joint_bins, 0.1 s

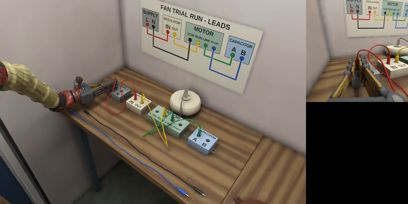R joints -41 48 69 30 -127 64 -26, 766 368 895, 99 -10 -7, -10 -99 1, 10. Torso joints 296. Base. Camera 264 -442 1597, 52 54 -66, 73 -69 1

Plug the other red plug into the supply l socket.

128 128 128 128 128 128 128 1 128 128 128 128
